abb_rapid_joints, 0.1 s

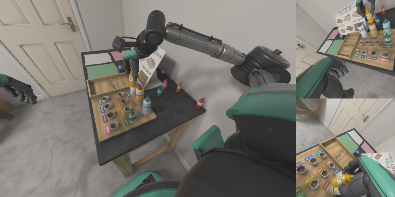R joints 97 72 -75 127 71 -78 49, 467 -217 235, 0 -1 -100, 99 11 0, 25, tips 15 25 125, 21 65 125, 4 65 125, -12 59 122, -28 61 109. L joints 73 57 -47 120 82 -79 11, 462 139 246, 1 0 -100, -71 70 0, 42, tips 15 -18 125, 22 -75 126, 4 -75 125, -12 -75 122, -28 -78 109. Torso joints 251. Base. Head -35 40. Camera 121 -48 485, 55 -43 -71, -56 -82 7
T_ROB_R: MoveAbsJ [97.0,72.2,-75.2,127.2,70.8,-77.8,49.4], vmax, fine, tool0;
T_ROB_R: g_MoveTo 24.6;
T_ROB_R: Set_thumb [15.0,25.3,124.5];
T_ROB_R: Set_index [21.0,65.3,125.4];
T_ROB_R: Set_middle [4.2,64.7,125.0];
T_ROB_R: Set_ring [-12.4,58.5,122.0];
T_ROB_R: Set_little [-27.8,60.5,109.0];
T_ROB_L: MoveAbsJ [72.7,57.4,-46.5,119.5,82.0,-79.5,11.3], vmax, fine, tool0;
T_ROB_L: g_MoveTo 41.9;
T_ROB_L: Set_thumb [15.4,-18.5,124.7];
T_ROB_L: Set_index [21.6,-75.5,125.9];
T_ROB_L: Set_middle [4.3,-75.4,125.3];
T_ROB_L: Set_ring [-12.4,-75.5,121.7];
T_ROB_L: Set_little [-27.9,-77.6,109.3];
Set_torso [251.1];
Set_base [0.0,0.0,0.0];
Set_head [-34.5,40.1];

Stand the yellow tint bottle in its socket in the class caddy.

T_ROB_R: MoveAbsJ [95.7,67.0,-76.0,128.7,66.6,-80.1,56.5], vmax, fine, tool0;
T_ROB_R: g_MoveTo 9.1;
T_ROB_R: Set_thumb [16.0,34.3,122.5];
T_ROB_R: Set_index [20.7,60.8,124.0];
T_ROB_R: Set_middle [4.3,63.2,124.3];
T_ROB_R: Set_ring [-12.5,58.5,122.0];
T_ROB_L: MoveAbsJ [72.7,57.4,-46.5,119.5,81.9,-79.5,11.3], vmax, fine, tool0;
T_ROB_L: Set_thumb [15.4,-18.6,124.7];
T_ROB_L: Set_middle [4.4,-75.4,125.3];
T_ROB_L: Set_ring [-12.3,-75.1,121.7];
T_ROB_L: Set_little [-27.8,-77.8,109.3];
Set_base [0.1,-0.1,0.0];
